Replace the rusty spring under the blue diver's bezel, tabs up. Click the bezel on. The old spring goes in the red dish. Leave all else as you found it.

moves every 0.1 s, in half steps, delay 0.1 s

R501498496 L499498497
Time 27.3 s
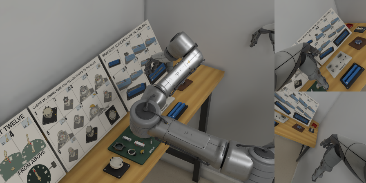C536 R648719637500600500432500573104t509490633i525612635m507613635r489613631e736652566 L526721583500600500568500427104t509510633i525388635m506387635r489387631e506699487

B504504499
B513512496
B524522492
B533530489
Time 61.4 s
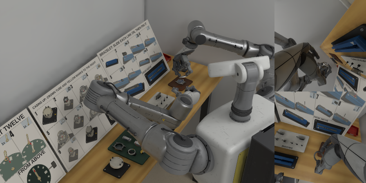C536 R556754633515585449435547559019t516526622i517574624m507548569r489546562e648722623 L551751599468510594409468473030t514482622i516417623m507453580r489457571e465707529

R508494496467506499500m500500502r500499502 L523504516511516519500
R508494496468506498500m500500502r500499502 L522504517511516519500
R506494494468506498500m500500502 L520502516512516518500
R507494493469506499500 L518502517512516518500
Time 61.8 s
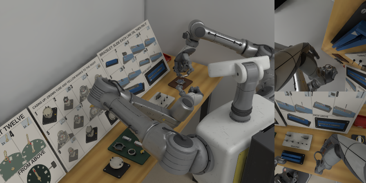C536 R557752632513569429437561548019t516525622i517574624m507548571r489545563e647724623 L556752603478498598412457479030t514482622i516417623m507453580r489457571e469707533

R507496493469506499500 L516502520512514518500
R507496493468504498500 L512498522510510514500
R507496493467504499500 L509496523506508509500
R507496493467506499500 L505494525504506505500
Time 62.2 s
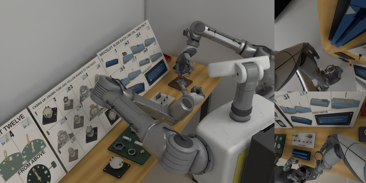C536 R559750630510548413440573533019t516525622i517574624m507548573r489545564e646726624 L561752609490486599417447484030t514482622i516417623m507453580r489457571e472706535

R508496491468506498500 L501494527502504504500e507492504
R508498491469506499500 L500494529
R508498491471506500500 L498492528501502503500
R504498493481504499500 L499492523
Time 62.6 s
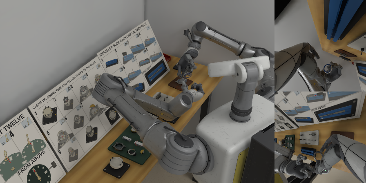C536 R560749629507528404441579519019t516525622i517574624m507548573r489545564e646729623 L562751615494484598418445486030t514482622i516417623m507453580r489457571e473705536

L499494516502502501500
L499496509
L498498503
L500498500
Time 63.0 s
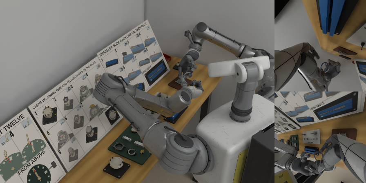C536 R561749628504517402442580512019t516525622i517574624m507548573r489545564e646731623 L561750620495483598418444486030t514482622i516417623m507453580r489457571e474705536

hold
hold
hold
L500496507503494499500t500501501i500499501
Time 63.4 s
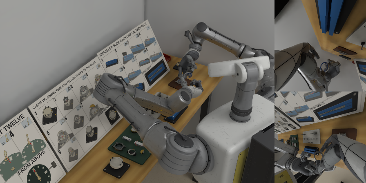C536 R561749628504518402442580512019t516525622i517574624m507548573r489545564e646731623 L561750620495483598418444486030t514482622i516417623m507453580r489457571e474705536

L501496517506488499500
L502496518506486499500i500499501
L501496517504488498500
L500494514
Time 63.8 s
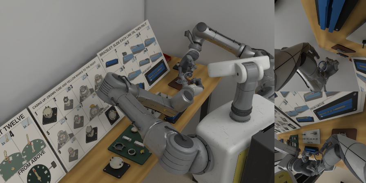C536 R561749628504518402442580512019t516525622i517574624m507548573r489545564e646731623 L561750624488480597419445479032t514482623i516416625m507453580r489457571e477706539

L497494512
L498494511
L499496509
L498496506
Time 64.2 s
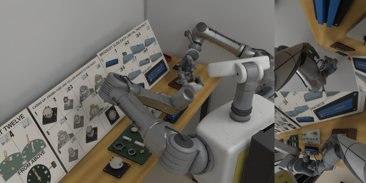C536 R561749628504518402442581512019t516525622i517574624m507548573r489545564e646731623 L561749628486480597419445477032t514482623i516416625m507453580r489457571e478707540

Le502494501
hold
hold
hold
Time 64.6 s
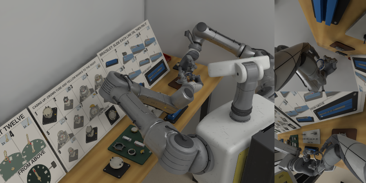C536 R561749628504518402442580512019t516525622i517574624m507548573r489545564e646731623 L561749628486480597419445477032t514482623i516416625m507453580r489457571e479705540

Lt500498499i500502499
Lt501495499i501505499
Lt501492499
Lt500497500i500504500
Lt499504500i500505500
Lt499504500i500502500
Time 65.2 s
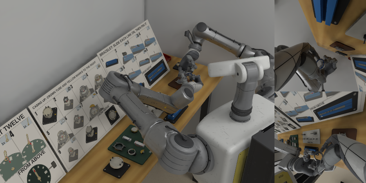C536 R561749628504518402442581512019t516525622i517574624m507548573r489545564e646731623 L561749628486480597419445477025t515478623i517422624m507453580r489457571e479705540

Lt500499500i501502499m500500499
Lt500494500i501505498m500500497r500499497
Lt500493499i501507498m500500496r500500497
Lt500494499r500500497
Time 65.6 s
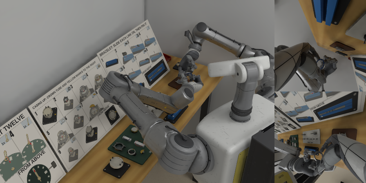C536 R561749628504518402442580512019t516525622i517574624m507548573r489545564e646731623 L561749628486480597419445477024t515478623i517424623m507453578r489456569e479705540

Lt500492498i501509498m500500497r500500497
Lt500492498m500500497r500500497
Lt500492498m500500497r500500497
Lt500492499m500500497r500499497
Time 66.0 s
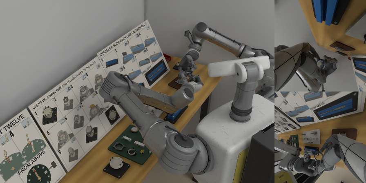C536 R561749628504518402442580512019t516526622i517574624m507548573r489545564e646731623 L561749628486480597419445477023t515478622i517425623m507453574r489457566e479705540

Lt500492499m500500497r500499497
Rt500502500r500500501
Rt500501500i500499500 Lt500492498m500500497r500499498
Rt500499500i500501500r500500499 Lt500492498m500499497
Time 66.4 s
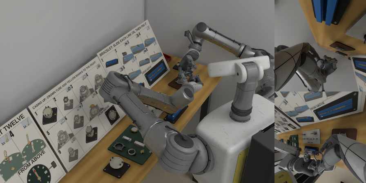C536 R561749628504518402442580512019t516525622i517574624m507548573r489545565e646731623 L561749628486480597419445477023t515477622i517425623m507453570r489456562e479705540

Rr500500499 Lt500492499r500499499
Rt500498500i500501500 Lt500493499r500498499
Rt500497500i500503500m500500502r500500502 Lt500493499
Rt499494500i499507500m500499504r500499504 Lt500492498
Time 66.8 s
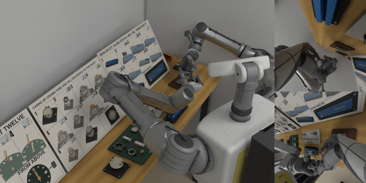C536 R561749628504518402442580512021t515524622i517575624m507548573r489545564e646731623 L561749628486480597419445477023t515478622i517425623m507452568r489453560e479705540

Rm500499505r500499505 Lt500492498
Rm500500504r500499504 Lt500492499
Rm500500503r500500503 Lt500492499
R500496500r500500502 L501498496t500492499
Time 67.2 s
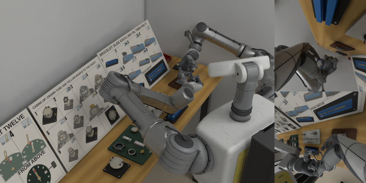C536 R561749628504518402442580512029t515519622i516582624m507547578r489544569e646731623 L561749628486480597419445477023t515477622i517425623m507452568r489453560e479705540

R499496509 L503500485t500492498
R498494518 L503500473t500492498
R498496525 L502500468t500492499
R495496526502498501500t500502500i500499500 L502500465500498500500t500493499
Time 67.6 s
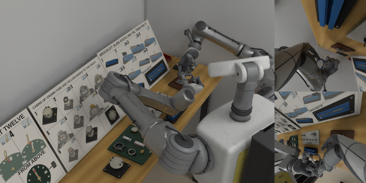C536 R561748631504518402442580512030t514519622i516582624m507547580r489544571e644730623 L561749625486480597419445477023t515477622i517425623m507452568r489453560e479706540

R495498518508494506500 L498500467499498497500t500493499
R496500509518490509500t501506500i501495499m500500498r500500498 L496500471496496495500t500492498
R496500502524486514500t500499500i500499500m500500501r500499500 L495498475492490487500t500492498
R496500499527484518500t500502499i500497499m500500499r500500499 L494496479487484479500t500492499
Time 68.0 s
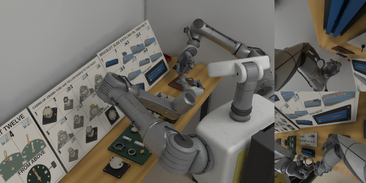C536 R560749636508526404437576515024t515522622i517579623m507547579r489544570e640730624 L561750619483483597418447476023t515478622i517425623m507452568r489453560e477706539

R496500499527484518500t500498500i500502500m500500501r500500501 L489496483486482474500t500493499e497510498
R494502501528484516500 L487498484485480473500t500493499
R496504499529486517500m500500501e507496500 L486498486483480474500t500492499
R496504499528486519500 L486496486483482474500t500492499
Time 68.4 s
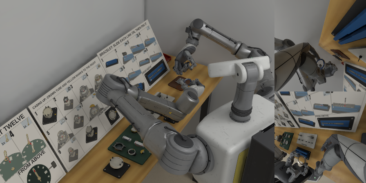C536 R559751637515546413426564521027t515521622i517580623m507547580r489543571e640730624 L558750616468498595413460470023t515478622i517425623m507452568r489453560e476707538

R497504498527484518500 L486494486486482474500t499492499
R497504498528484516500 L484496487485482476500t499492498
R497504498528484516500 L484498487483482474500t499492498
R497506498527484518500 L484498487483480474500t499492498
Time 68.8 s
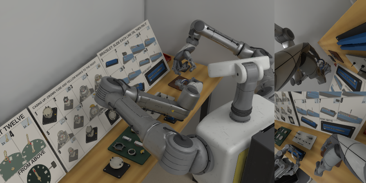C536 R559753637517563425417551523027t515521622i517581623m507547580r489543571e643729624 L554750613458514590411471463023t515478622i517425623m507452568r489453560e474709537

R498506496527484518500 L485498490485480476500t499492499
R498504496528486519500 L485498490486482474500t499492499e490502493
R496506495528486519500 L487498491486482474500t499492499e490506493
R496506495528484516500 L488498492485482476500t499492499e493506496
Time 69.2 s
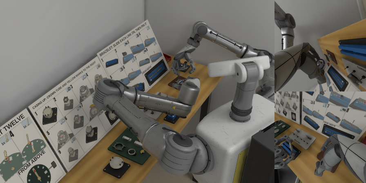C536 R558755638515581444408532522027t515521622i517581623m507547580r489543571e648731622 L550751611451536579413485453023t515478622i517425623m507452568r489453560e472710536

R498508496528484516500 L489498495485482476500t499492499e498508496
R496506495527484518500 L492496497485482476500t499492498
R496516492523486516500 L493500496483482474500t499492498
R492520494523488516500 L492494497483482474500t499492498
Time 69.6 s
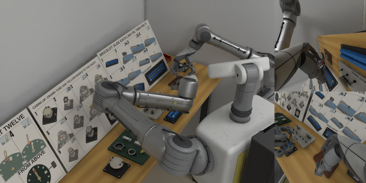C536 R557758639511591461403518516027t515521622i517581623m507547580r489543571e652734621 L549752610449552569418493444023t515478622i517425623m507452568r489453560e471712535

R491532492523486516500 L492496497483482474500t499492499
R489534488525486517500 L494498498485482476500t499492499
R489530488522488514500 L494498498485482476500t499492499
R492524490517490511500 L492498497486482474500t499492499
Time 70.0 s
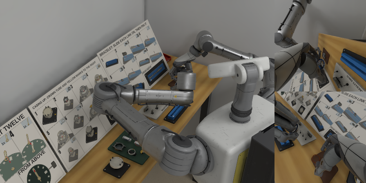C536 R554765638502598481400503506027t515521622i517581623m507547580r489543571e657739618 L547753610453571553427502432023t515478622i517425623m507452568r489453560e470713534

R496518492510494507500 L491498496485480473500t499492498
R499512494 L491500499483480474500t499492498
R499504497 L491500499483482474500t499492498
L492500497485482476500t499492499
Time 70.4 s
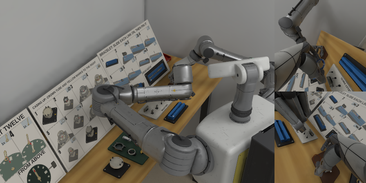C536 R554769637498599487400499503027t515521622i517581623m507547580r489543571e659743617 L546754609462585537438506422023t515478622i517425623m507452568r489453560e469716533

L491498499485482476500t499492499i502509497e493508493
L491500499485482473500t499492499e491506492
L491500499485482473500t499492499e491510492
L489502498485482476500t499492498i501508497e493518493
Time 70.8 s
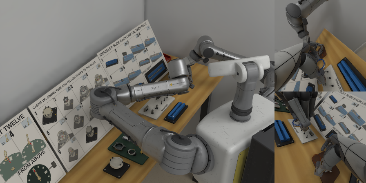C536 R554769637498599487400499503027t515521622i517581623m507547580r489543571e659742617 L544754609475595522451507413023t515478623i518426623m507452568r489453560e468717532

L489500498485482476500t499492498
L489500498483482474500t499492498
L489502498485482476500t499492499
L491502499487482477500t499492499
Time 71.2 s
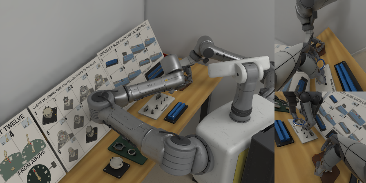C536 R554769637498599487400499503027t515521622i517581623m507547580r489543571e659743617 L543755608492599507464504407023t515478622i518426623m507452568r489453560e466721530

L494500498491488484500t499491499
Lt499491499
Lt499491499
Lt500491498
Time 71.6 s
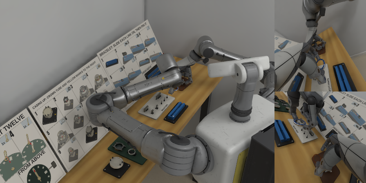C536 R554769637498599487400499503027t515521622i517581623m507547580r489543571e659743617 L542756608501600502471502404023t515478623i518426623m507452568r489453560e465723529

Lt500491498
Lt500491498
R499500497t500502500i500499500 Lt500492499
R499506497i500498500 Lt500492499
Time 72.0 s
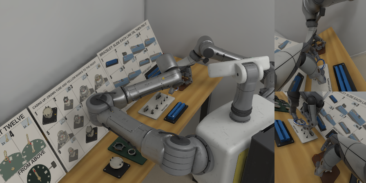C536 R554769637498599487400499503027t515521622i517581623m507547580r489543571e659743617 L542756608500600502471502404023t515478623i518426623m507452568r489453560e465723529

R499514497t500505499i500495499m500500497r500500498 Lt500491499
R499518497t500501500i499500500m500500501r500500501 Lt500491498
R501518496i500500501m500500501r500500501 Lt500491498
R501514496i500501501 Lt500491498
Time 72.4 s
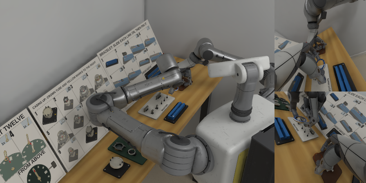C536 R554772638498599487400499503023t515524622i517578623m507547580r489543571e659744616 L542756608500600502470502404023t515478623i518426623m507452568r489453560e465723529

R499510497 Lt500492499
Lt500492499
R499502497 Lt500491498
Lt500491498
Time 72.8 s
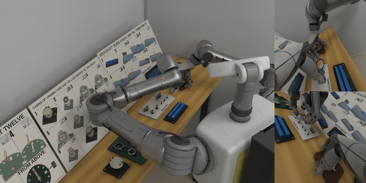C536 R554774637498599487400499503024t515523622i517578624m507547580r489543572e659745616 L542756608500600502470502404023t515478623i518426623m507452568r489453560e465723529

Lt500491498
Lt500492499
Lt500492499
Rt500502501i500498500 Lt500492499
R499500497t501505500i501495500 Lt500491498
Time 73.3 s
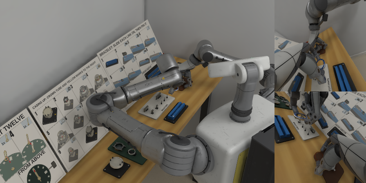C536 R554774637498599487400499503024t515523622i517578624m507547580r489543572e659745616 L542756608500600502470502404023t515478623i518426623m507452568r489453560e465723529

Lt500491498
R499500497t501505500i501495500 Lt500491498
R499498497t501504500 Lt500492499
Rt500501500i500499500 L499498497t500492499
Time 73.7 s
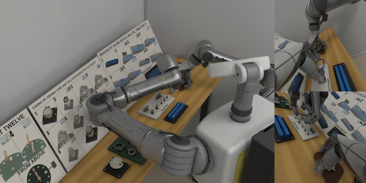C536 R554774638498599487400499503017t516527622i518574624m507547580r489543572e659745616 L542756608500600502470502404023t515478622i518426623m507452568r489453560e465723529

Rt500504500i500496499m500500498r500500497 Lt500492499
Rm500500496 Lt500491498
R499500497r500500497 Lt500491498
Rt500503499m500500497r500500497 Lt500491498
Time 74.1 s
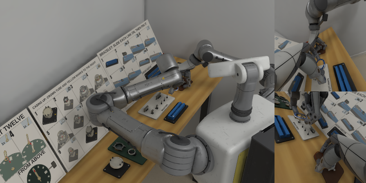C536 R554774638498599487400499503015t516529622i518572624m507547578r489543569e659745616 L542756608500600502471502404023t515478623i518426623m507452568r489453560e465723529

Rm500500497 Lt500492498
Rr500501498 Lt500492499
Lt500492499
Rm500500499r500501499 Lt500491499
Rt500504499i500495499r500501499 Lt500491498
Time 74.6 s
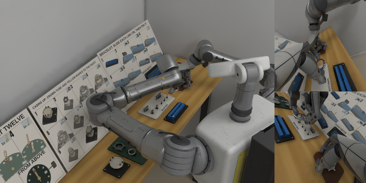C536 R554774638498599487400499503015t516528622i518572624m507547574r489544566e659745616 L542756608500600502470502404023t515478623i518426623m507452568r489453560e465723529

Rm500501498r500500498 Lt500491498
Ri501495499 Lt500491498
Rr500500499 Lt500492499
R499498497 Lt500492499
R501494496 Lt500491499
R501492496i500496499 Lt500491498i501507498
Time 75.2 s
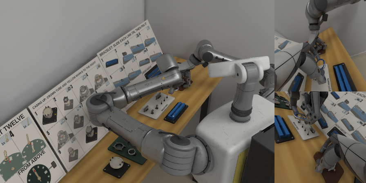C536 R553774638498599487400499503015t516528622i518572624m507548572r489545564e659745616 L542756608500600502471502404023t515478623i518426623m507452568r489453560e465723529

R499488497t500503500i500497499m500500501r500500501 Lt500491498
R499480497 Lt500491498
R501474498 Lt500492499
R501474498t501504499i501496499r500500501 Lt500492499
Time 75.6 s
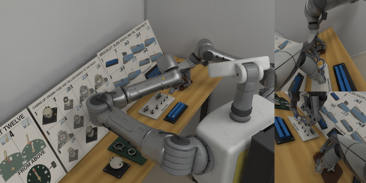C536 R554772637498599487400499503015t516528622i518572624m507548572r489545564e659744616 L542756608500600502470502404023t515478622i518426623m507452568r489453560e465723529

R499476497 Lt500492499
R499484497 Lt500491499
R499492497 Lt500491498
Lt500491498
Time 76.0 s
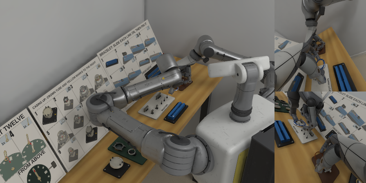C536 R554768637498599487400499503015t516529622i518572624m507548573r489545565e659742617 L542756608500600502470502404023t515478623i518426623m507452568r489453560e465723529

Lt500492498
Lt500492499
Lt500492499
R499496497 Lt500492499
